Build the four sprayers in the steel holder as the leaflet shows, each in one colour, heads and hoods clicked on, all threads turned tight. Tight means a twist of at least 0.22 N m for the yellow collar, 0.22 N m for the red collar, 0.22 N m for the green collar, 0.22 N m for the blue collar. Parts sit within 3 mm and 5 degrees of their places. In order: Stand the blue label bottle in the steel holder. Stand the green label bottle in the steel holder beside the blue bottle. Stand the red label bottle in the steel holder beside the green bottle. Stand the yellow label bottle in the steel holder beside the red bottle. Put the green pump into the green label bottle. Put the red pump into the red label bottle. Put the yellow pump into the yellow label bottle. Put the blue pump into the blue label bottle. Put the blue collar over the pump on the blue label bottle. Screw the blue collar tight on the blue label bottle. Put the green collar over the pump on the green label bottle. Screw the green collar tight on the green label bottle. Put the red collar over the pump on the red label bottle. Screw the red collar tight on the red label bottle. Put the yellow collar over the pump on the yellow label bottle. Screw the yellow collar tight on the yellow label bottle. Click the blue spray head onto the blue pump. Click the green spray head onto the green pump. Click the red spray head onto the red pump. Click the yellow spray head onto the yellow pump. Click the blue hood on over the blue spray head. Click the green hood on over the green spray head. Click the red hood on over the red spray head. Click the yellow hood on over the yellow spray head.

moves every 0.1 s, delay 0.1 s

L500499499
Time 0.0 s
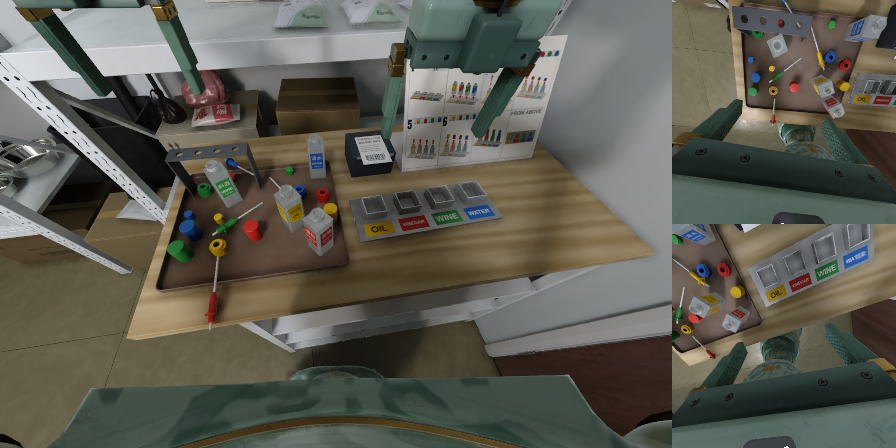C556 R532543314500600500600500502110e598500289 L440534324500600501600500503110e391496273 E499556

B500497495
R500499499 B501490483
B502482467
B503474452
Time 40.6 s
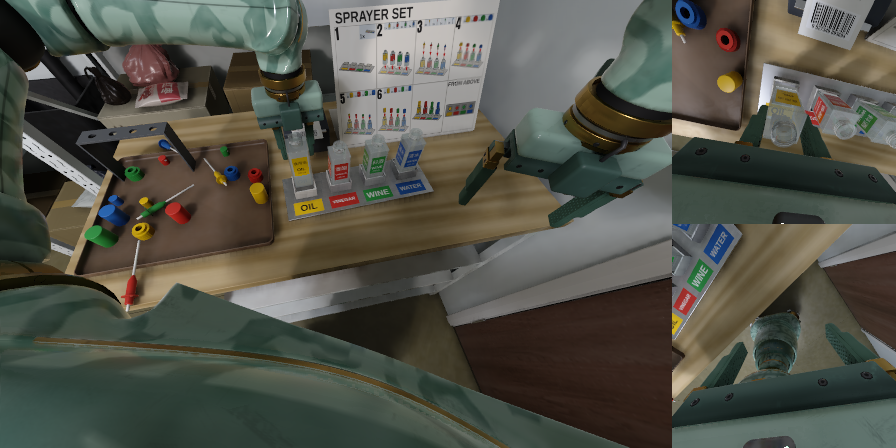C560 R561565293500600500595500469110e620512251 L479583339501600498597500523043e411520318 E518560

hold
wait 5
L500504500501500500500
L500508499
L500511499
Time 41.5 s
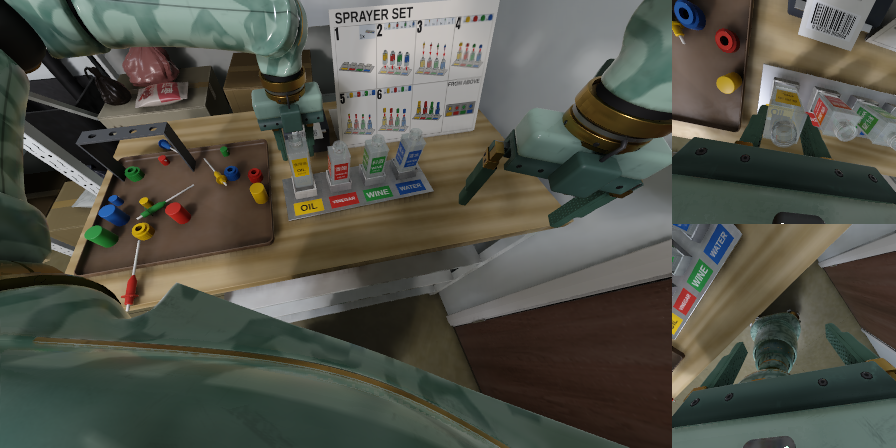C560 R561565293500600500595500469110e620512252 L479584340500600499597500523043e411520318 E518560

L500513500
L500513499
L500511499
L499508500
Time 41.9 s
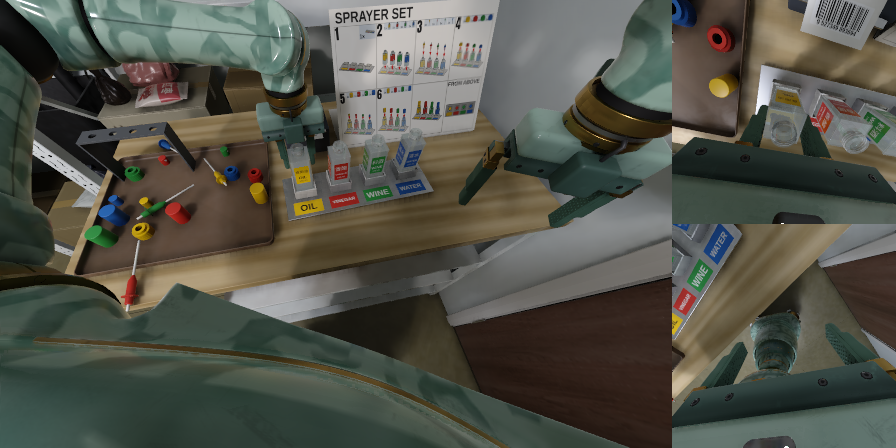C560 R561565293500600500595500469110e620512252 L479590339500600499597500523043e411523318 E518560

L499505500
L500502500
L500501500
hold
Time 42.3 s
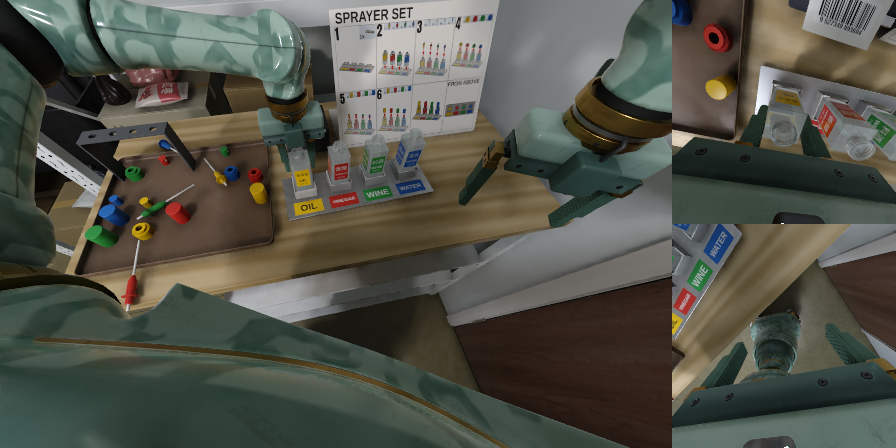C560 R561565293500600500595500469110e620512252 L479591339500600499597500523043e411525319 E518560

hold
L500500500
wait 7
L500500500500500500515
hold
hold
L500499499
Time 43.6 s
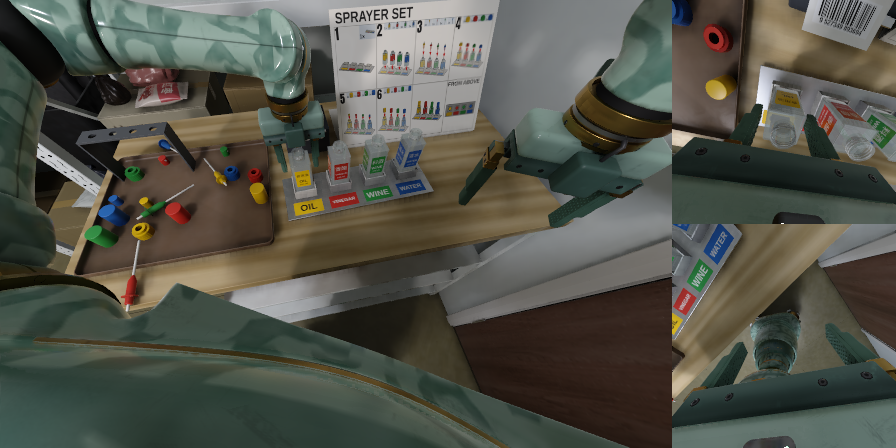C560 R561565293500600500595500469110e620512251 L479591339500600499597500524058e411525319 E518560

L500498499
L500493500
L499485500
L499471500
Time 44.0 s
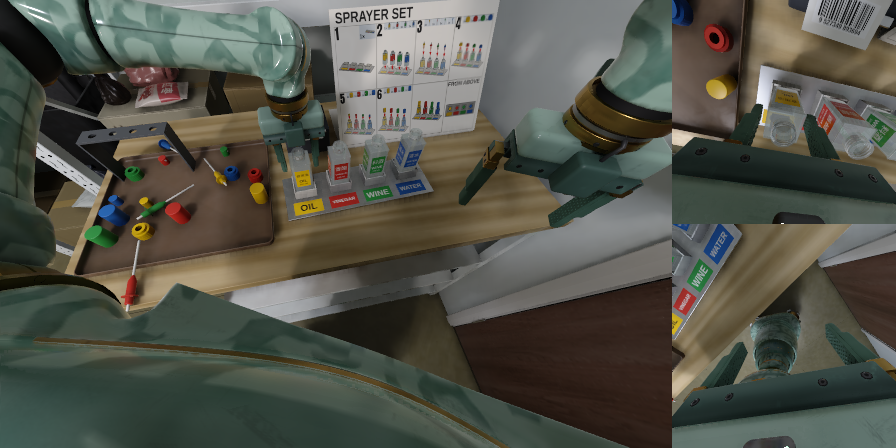C560 R561565293500600500595500469110e620512251 L479590339500600499597500524058e411524319 E518560

L498461499
L492464497501501500500
L483475495501504500500
L468488493501508501500
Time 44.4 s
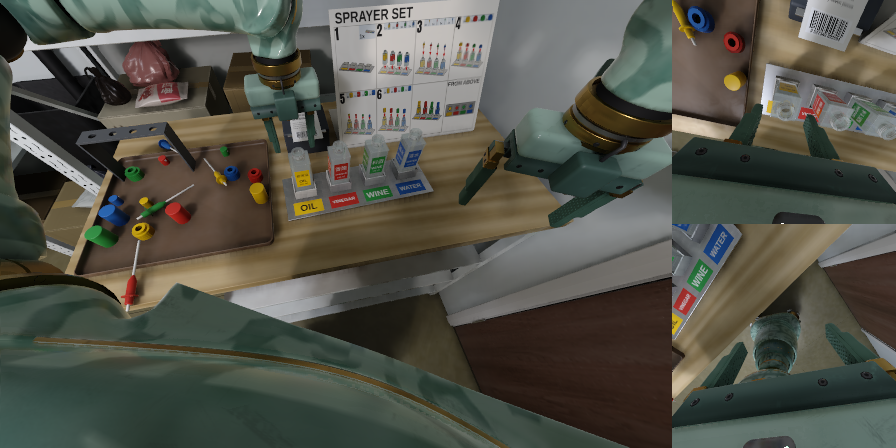C560 R561565293500600500595500469110e620512252 L477576339501600500597499523058e409517316 E518560

L455499489501512501460
L447505487501514500500
L443509486501515500500
L442511486501516501500
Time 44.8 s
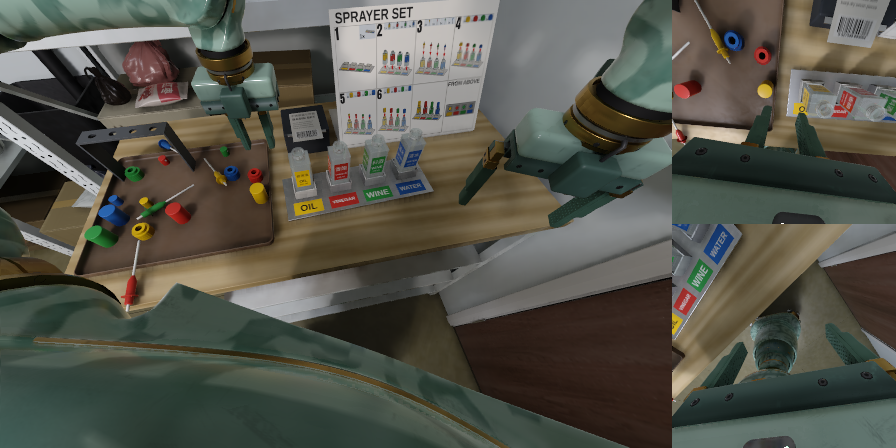C560 R561565293500600500595500469110e620512251 L460574335501600502600499507020e392520306 E518560

L443512486501516501500
L443513486501515500500
L443514486502515500500
L443514486502516501500
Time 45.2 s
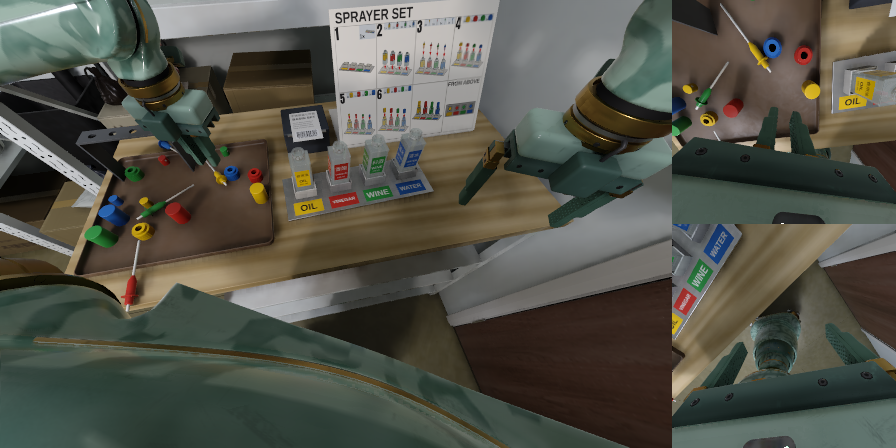C560 R561565293500600500595500469110e620512251 L434579328502600504598499483018e374530285 E518560

L443515487501516501500
L443518487501516500500e488521446
L444519487502515500500e493523449
L447520488502515500500e498523456
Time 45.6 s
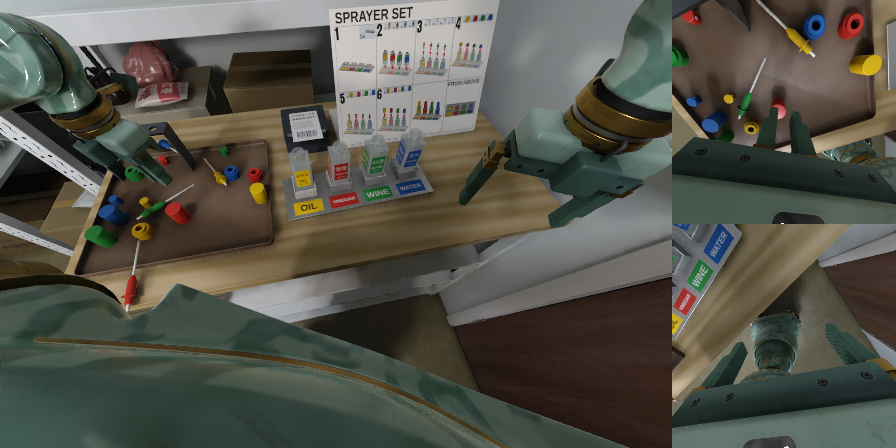C560 R561565293500600500595500469110e620512251 L409586322504600505591499459018e365539261 E518560

L453521489501514500500
L465520491501510501500
L477517494501506501500
L488512497500503501500
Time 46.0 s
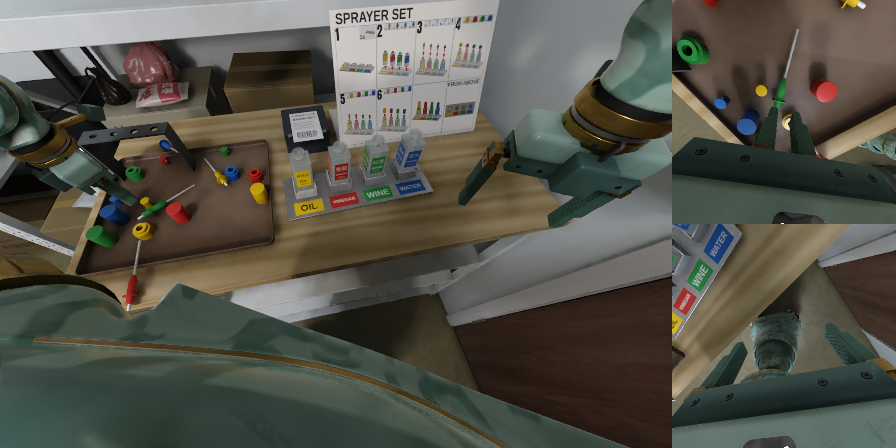C560 R561566293500600500595500469110e621512252 L390595317506600506581499442018e365548245 E518560

L495507499500502501500
hold
L500500500
hold
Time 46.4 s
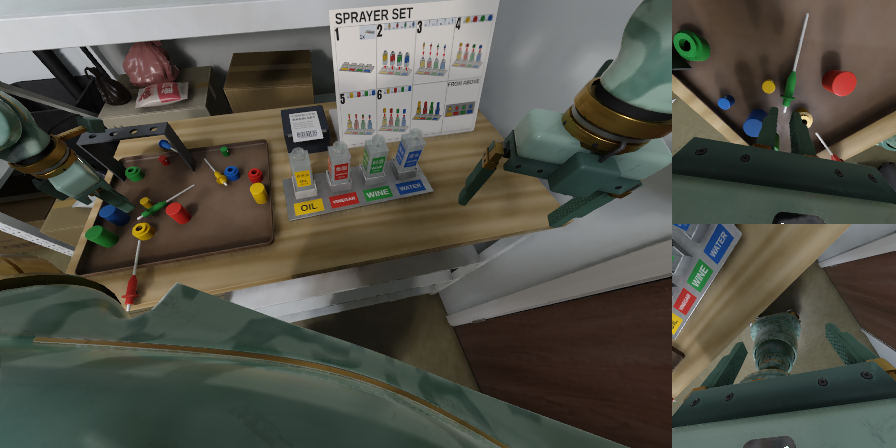C560 R561566293500600500595500469110e620512252 L386599316505600506579500439018e365549243 E518560

hold
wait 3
L501504498500499499497
L502509496500499499497e502509495
L501515497501500500500
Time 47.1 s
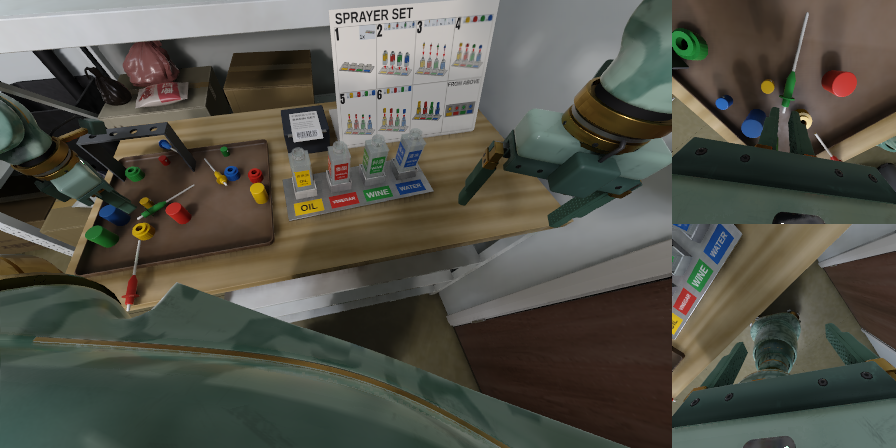C560 R561566293500600500595500469110e620512252 L387601316506600506580499440015e365549243 E518560

L501519500
L501519501
L501515501
L500510501
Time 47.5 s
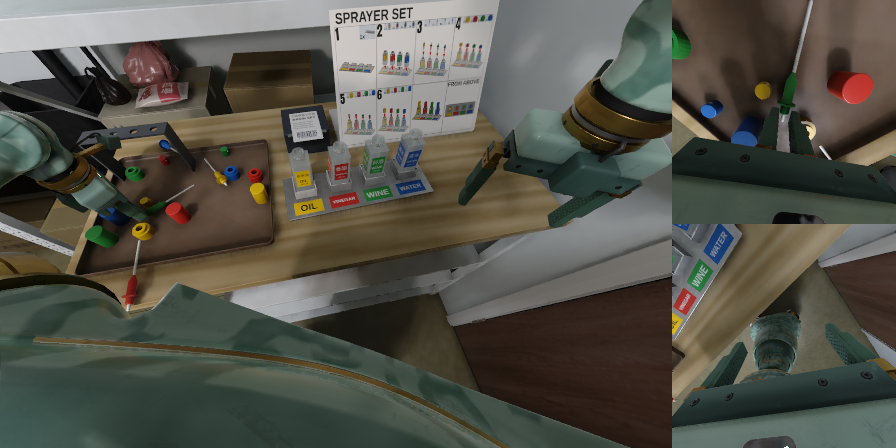C560 R561566293500600500595500469110e620512252 L387609316505600507579500439015e366552242 E518560

L500506500
hold
hold
hold
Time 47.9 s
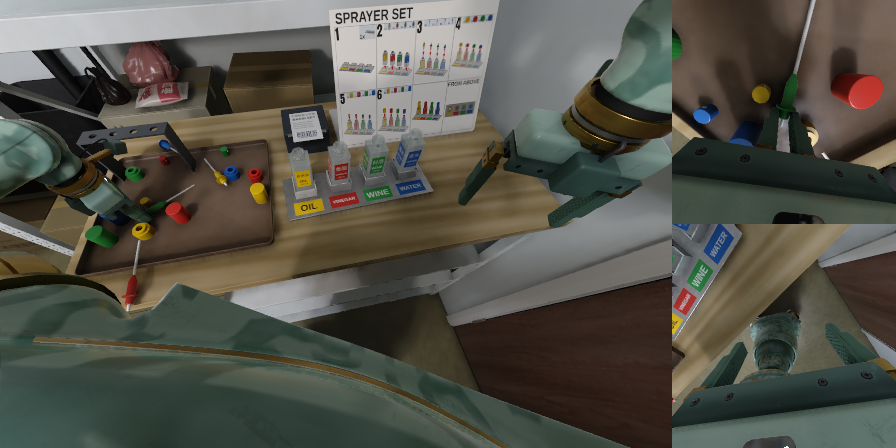C560 R561566293500600500595500469110e620512252 L388611316506600507579500439015e366553242 E518560

L500500500500500500485
hold
hold
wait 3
L500495499e501503500
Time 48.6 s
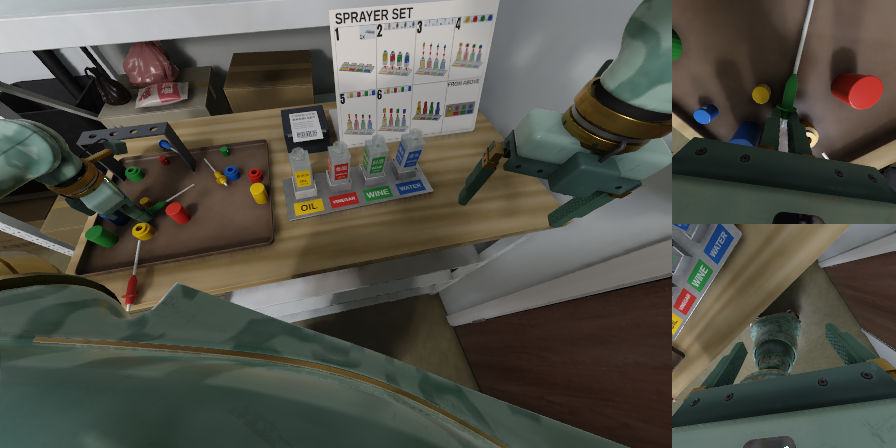C560 R561566293500600500595500469110e620512252 L388611316506600507579500439012e366553242 E518560

L500489499
L501481500499502501500
L505472500497507503500
L517462501493516507500e495475529
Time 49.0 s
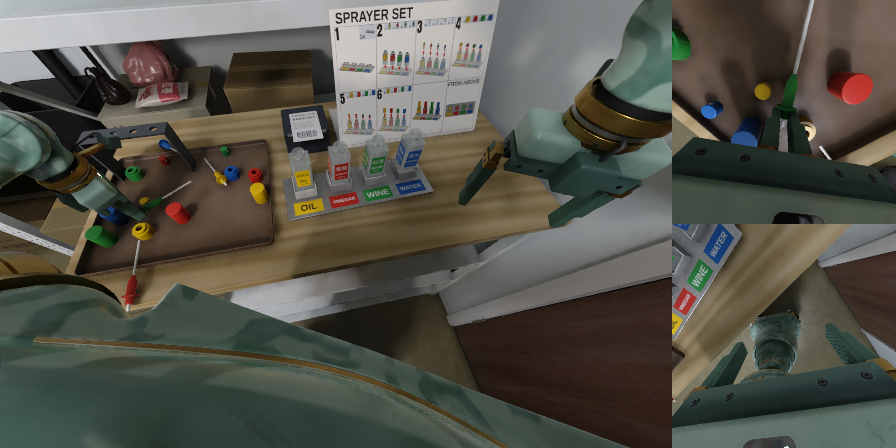C560 R561565293500600500595500469110e621512252 L388606316505600507579500438012e366552243 E518560

L530456504489524510500e497471548
L540458507488529514500
L546462508489531516500
L550466509491531516500
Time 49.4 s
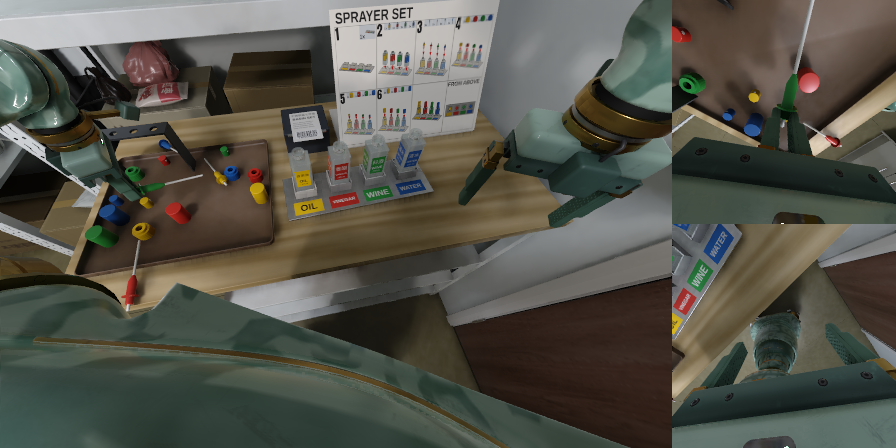C560 R561565293500600500595500469110e620512252 L399588318490599494555501416012e365540261 E518560

L552469511494531517500
L553472513496531518500
L553473514498531518500
L553474515501530517500e562437548
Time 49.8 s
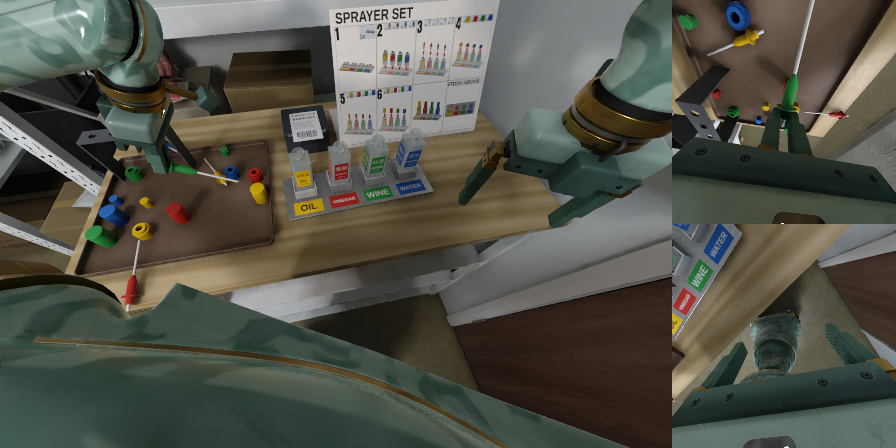C560 R561565293500600500595500469110e620512252 L422574323461592496510500400012e379527293 E518560

L553475515503529517500e569431535
L553476517505529515500e571443522
L554479517506529514500e569460515
L553480517508528513500e564473509
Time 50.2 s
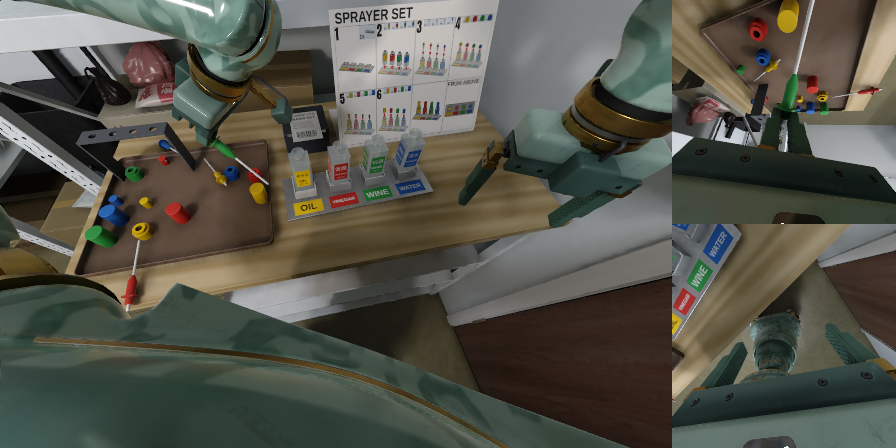C560 R561565293500600500595500469110e620512252 L446563331441578522465500406012e409501310 E518560

L554482517509528512500e558480504
L555483517510528511500
L555483517511527510500e545493500
L555484516512527508500e538499500
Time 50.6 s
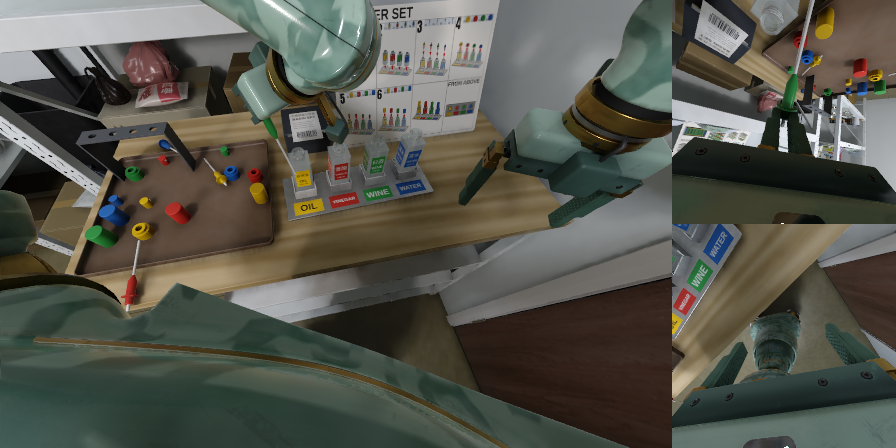C560 R561565293500600500595500469110e620512252 L470554339443560556430499429012e436491313 E518560

L556485515513527507500e531509504
L556487515513526505500e524513506
L555488515514526504500e519514506
L554489514514526503500e514522510
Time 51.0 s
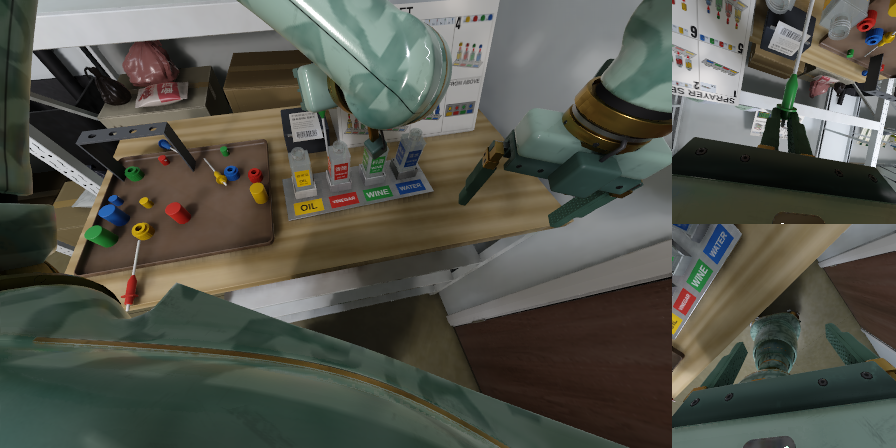C560 R561565293500600500595500469110e620512252 L494548346464541584408499461012e451493314 E518560

L552491512513524501500e510524511
L543495509511519500500e508522509
L532499507508514500500
L519502504505509500500
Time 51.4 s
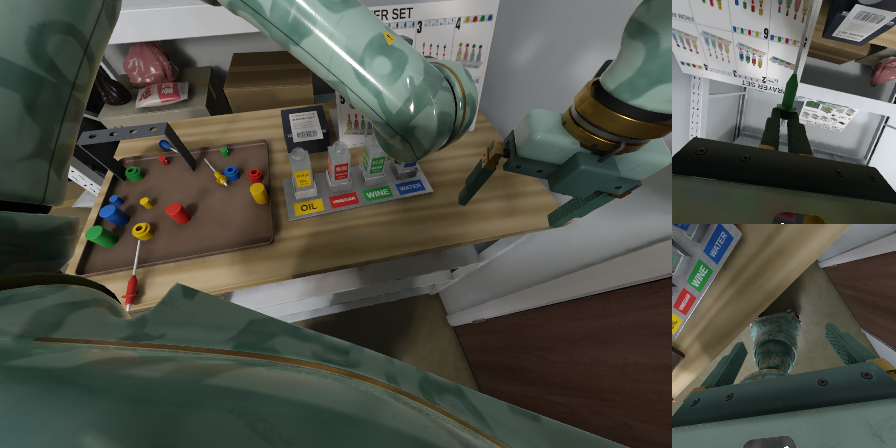C560 R561565293500600500595500469110e620512252 L516544351493522597400500493012e458502317 E518560

L509503502502505499500
L503502501
hold
hold
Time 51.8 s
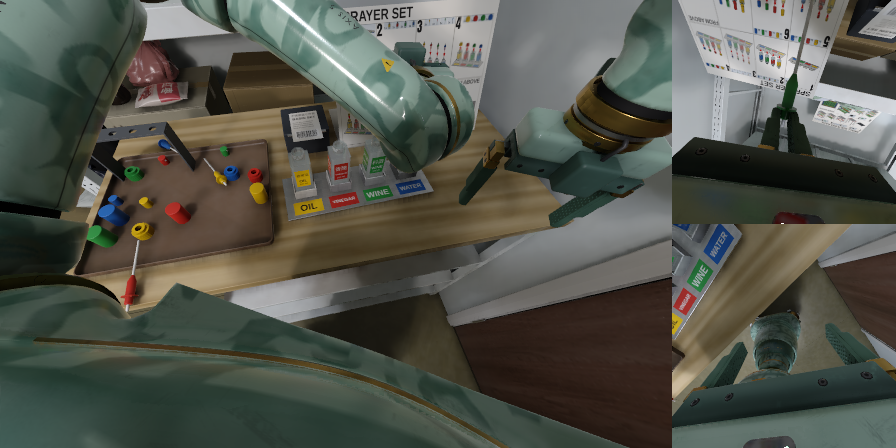C560 R561565293500600500595500469110e620512252 L522545352502517598400500502012e459506319 E518560

hold
hold
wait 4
L502503498501500500500
L504506496
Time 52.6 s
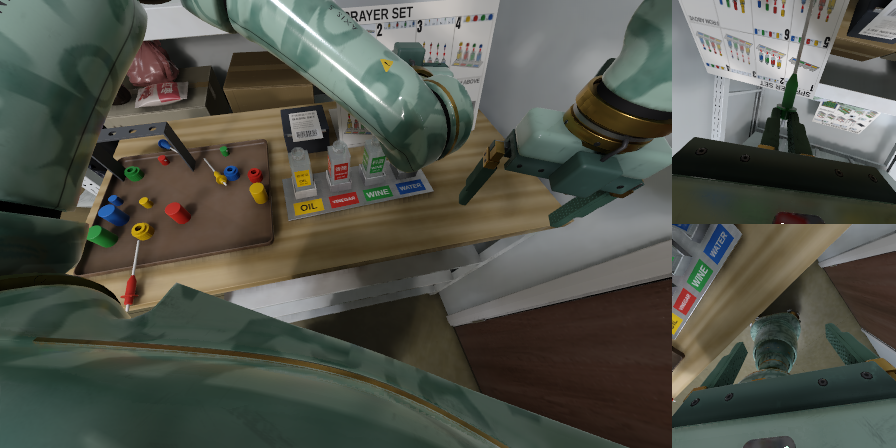C560 R561565293500600500595500469110e620512251 L522545352502517598400500502012e458506319 E518560

L503510497
L501514499
L500521499
L499527499500500499500
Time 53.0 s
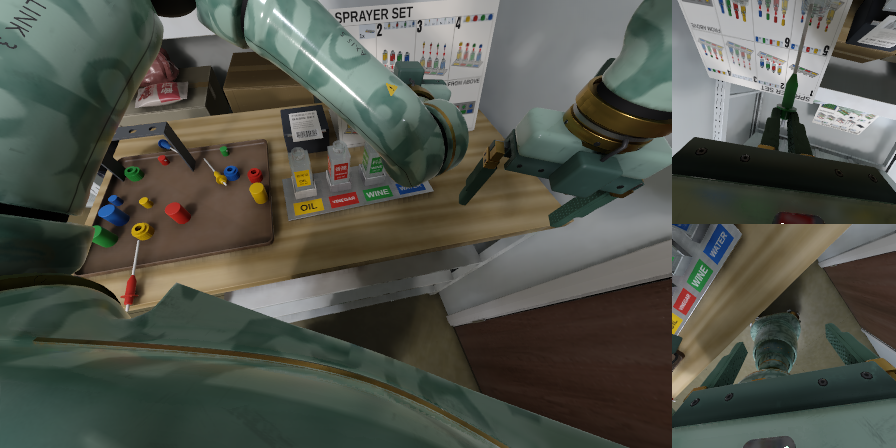C560 R561565293500600500595500469110e620512251 L523551351502517599400500502012e461509319 E518560

L499530499
L500531499
L500531499
L499531499
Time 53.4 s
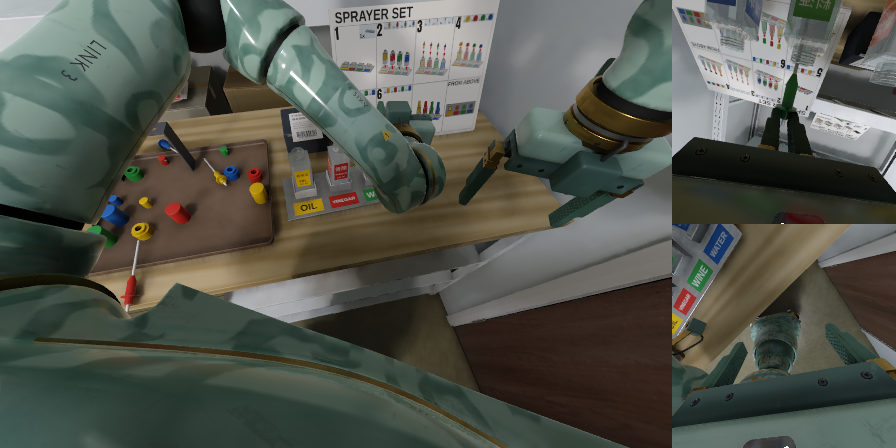C560 R561565293500600500595500469110e620512251 L523564351502516599400501502012e465516320 E518560

L499526499
L500519499
L500512499
L500507499
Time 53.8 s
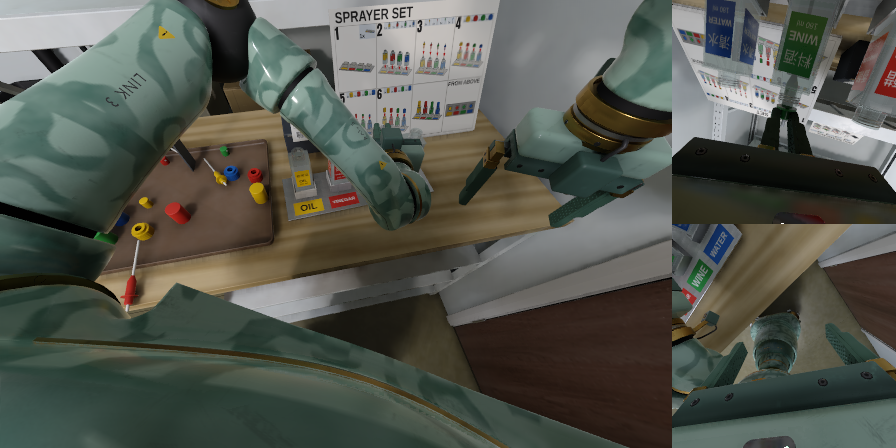C560 R561565293500600500595500469110e620512251 L523575351502517599400501502012e468524321 E518560

hold
hold
L500503500
hold
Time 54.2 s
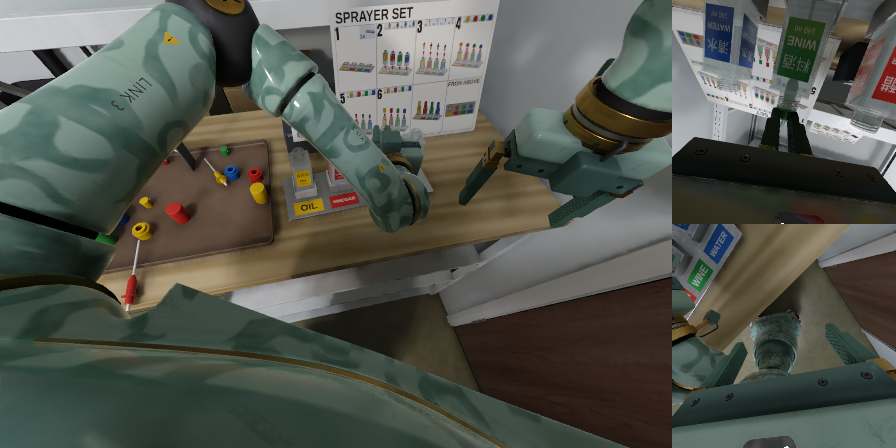C560 R561565293500600500595500469110e620512252 L523575352502516599400500502012e469525321 E518560

L500500500500500500500
hold
hold
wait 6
L500500500500500500513
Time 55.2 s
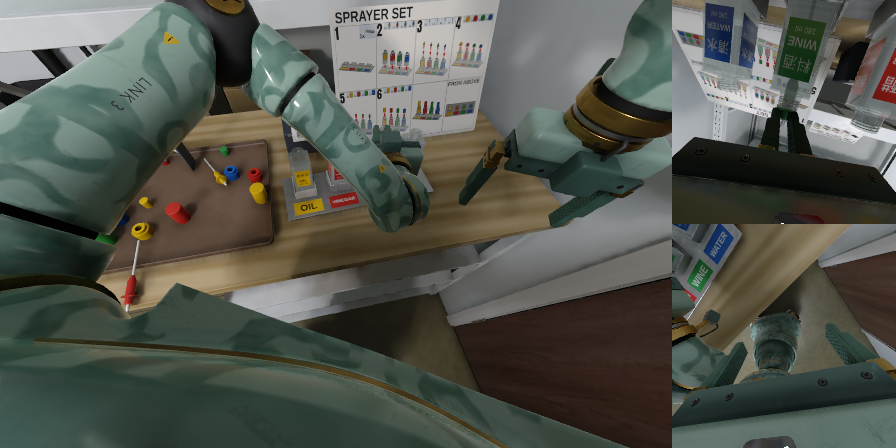C560 R561565293500600500595500469110e620512252 L523575351502516599400500502012e469525321 E518560

hold
hold
hold
L499499498
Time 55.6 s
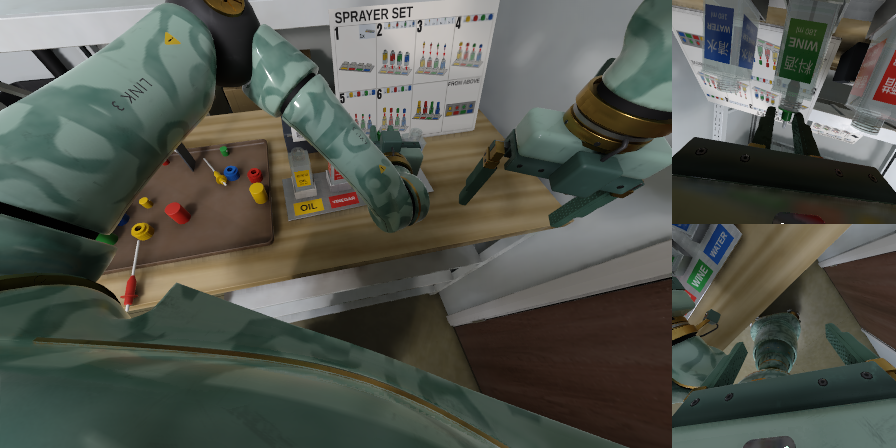C560 R561565292500600500595500469110e620512251 L523576352502516599400500502025e469525320 E518560

L499499491499500500500
L497500484498499500500
L488500477497493500500e514488493
L476500473494486501493e526469483
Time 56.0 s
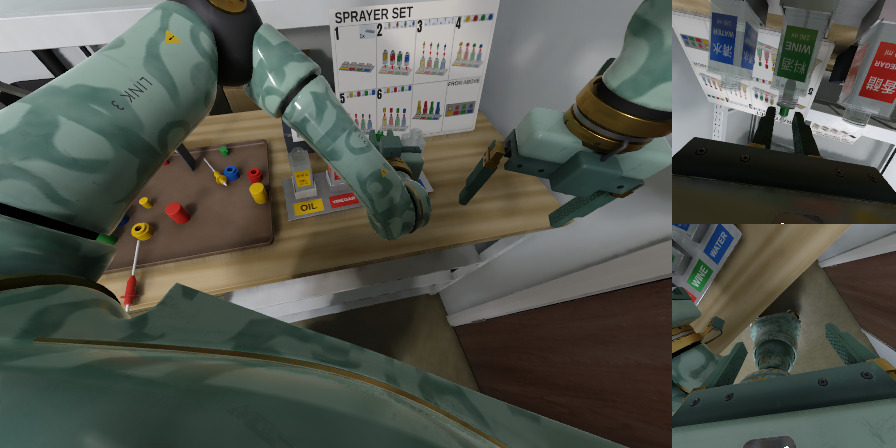C560 R561565292500600500595500469110e620512251 L522576347500518598400500500025e469525320 E518560

L466501475491480501500
L461502479489475500500
L459504481488472499500
L459505482488472498500
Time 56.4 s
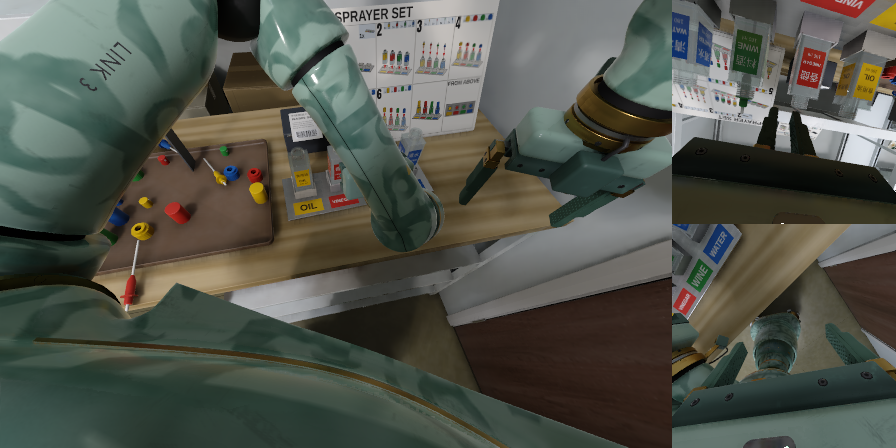C560 R561565292500600500595500469110e620512252 L507577336471531590405499470018e478511313 E518560

L460505481488472497500
L460505480488472496500e484489504
L460505480489472494500e479493507
L460505480490472493500e473494509
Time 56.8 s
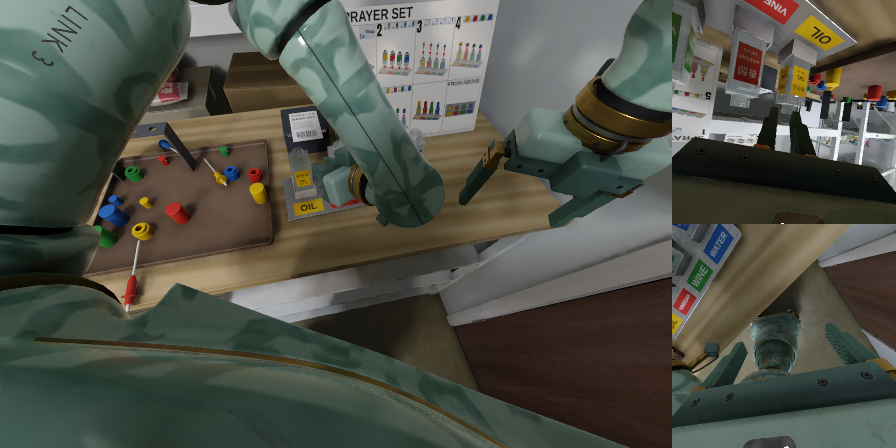C560 R561565293500600500595500469110e620512252 L490580328441548565424495435018e474505313 E518560

L461505479490471492500e466493510
L462505479491471491500e461494510
L463505479492471490500e455497510
L463505479493470489500e447500509
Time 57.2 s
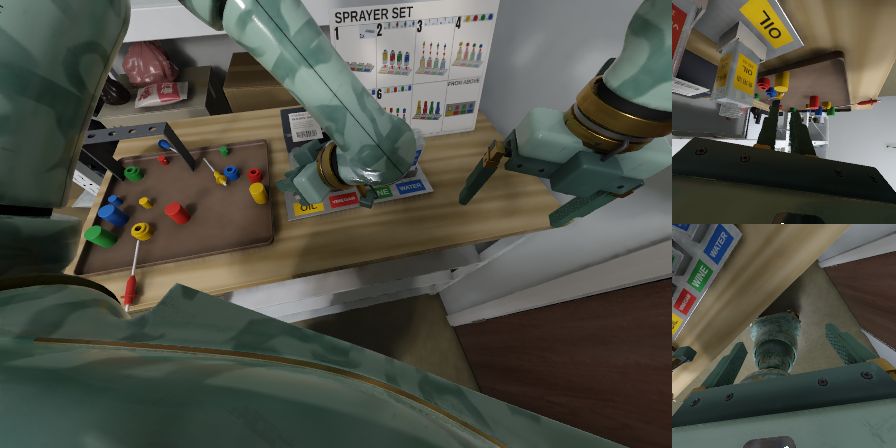C560 R561565293500600500595500469110e620512251 L473582319429564529457492410018e460502316 E518560

L464505480494470489500
L464505480495470488500
L465505480497469487500
L465505481499469487500
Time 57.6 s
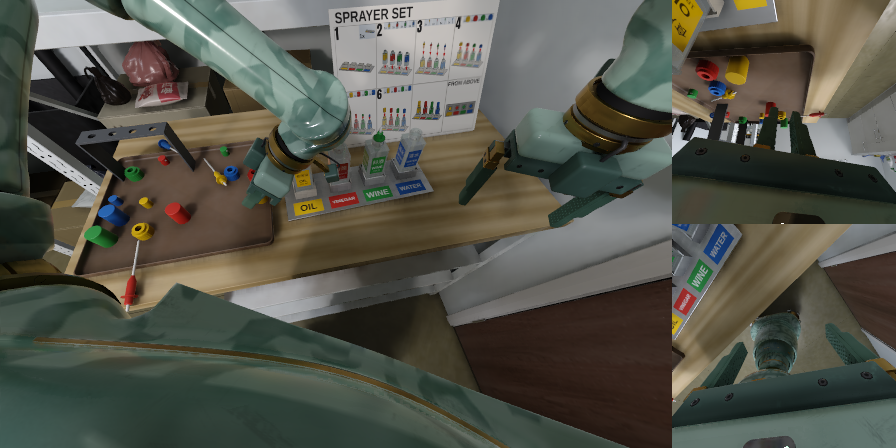C560 R561565293500600500595500469110e620512251 L457585310437578492499489401018e435502319 E518560

L465506481500469487500e418519478
L465506482501469487500e413536468
L466506483502468487500e413547454
L465506484504468487500e421553439
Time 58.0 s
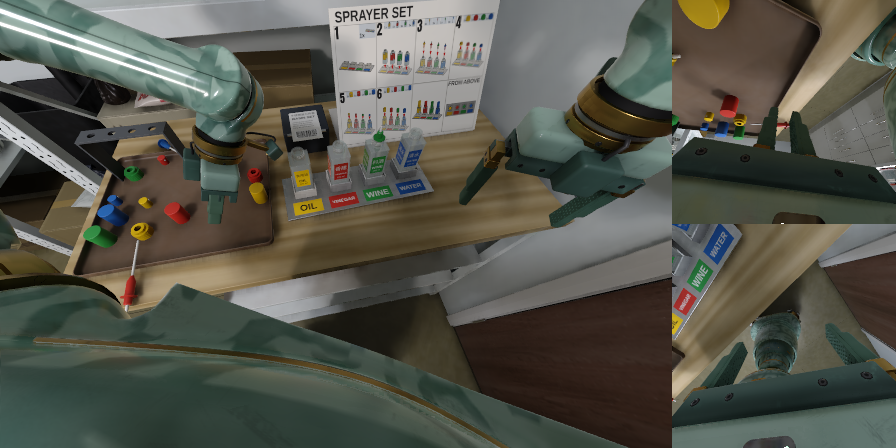C560 R561565292500600500595500469110e620512251 L441587302465589469542485411018e399511308 E518560

L465506485506468488500e434555424
L464506487508467489500e449554414
L463507488509467491500e467551409
L462507488510466492500e484547406
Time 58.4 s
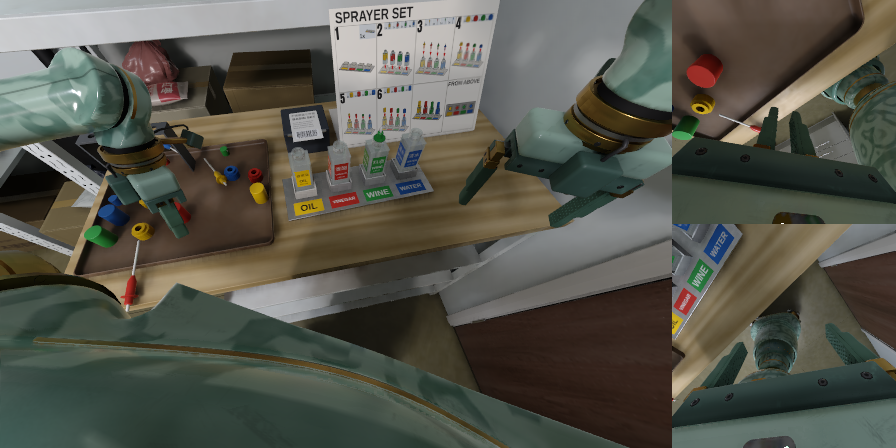C560 R561565293500600500595500469110e621512251 L426590296500595470578481440018e369536275 E518560

L462507490512466493500e500544408
L461508491513466494500e514541412
L461509492513467496500e523533422
L461509493512469497500e528525435
